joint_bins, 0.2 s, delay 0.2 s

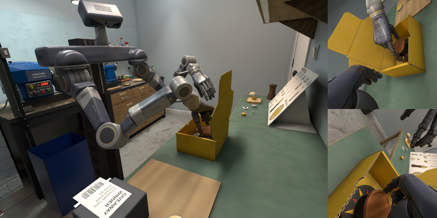R joints 7 54 -40 77 54 -80 -55, 563 34 70, 34 0 -94, 0 100 1, 51, tips 14 1 124, 14 90 125, 6 45 63, -10 43 56, -22 42 51. L joints 57 51 -42 111 64 -92 -36, 489 245 153, 35 9 -93, -57 81 -14, 96, tips 15 12 123, 21 -106 124, 4 -106 125, -13 -107 122, -28 -104 102. Torso joints 531. Base. Camera 764 -605 388, -51 80 -32, 85 52 -6

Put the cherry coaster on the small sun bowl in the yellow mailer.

129 125 127 127 127 131 125 95 128 128 128 128 128 128 128 128 128 128 128 128 128 128 128 128 128 128 128 128 128 128 255 128 128 128 128 128 128 128 128 128 128 128 128 128 128 128 128 128 128 128
